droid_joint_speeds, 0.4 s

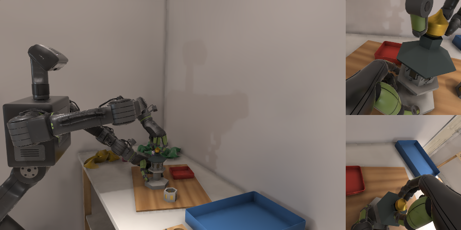R joints 101 0 -96 82 -108 103 -60, 502 40 185, -1 4 -100, 76 -65 -3, 30, tips 15 24 124, 24 70 126, 6 70 126, -10 41 62, -22 39 57. L joints 44 37 -73 119 2 -74 127, 490 57 38, 37 -56 -74, -84 -54 -2, 48, tips 21 -4 124, 18 -90 125, 6 -44 73, -10 -41 64, -21 -39 58. Torso joints 384. Base. Camera 394 -1138 569, 14 97 -18, 99 -14 3

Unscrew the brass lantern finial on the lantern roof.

[0.05, -0.54, -0.29, -1.14, 0.74, 0.42, 0.91, 0.81, 0.000, 0.014, -0.003, -0.002, -0.015, -0.002, 0.000, -0.015, -0.002, 0.000, -0.002, 0.009, -0.001, 0.000, 0.005, 0.00, 0.00, 0.00, 0.00, -0.01, 0.00, 0.00, 0.54, 0.000, 0.000, 0.000, 0.000, 0.000, 0.000, 0.000, 0.000, 0.000, 0.000, 0.000, 0.000, 0.000, 0.000, 0.000, 0.002, 0.000, 0.000, 0.000]
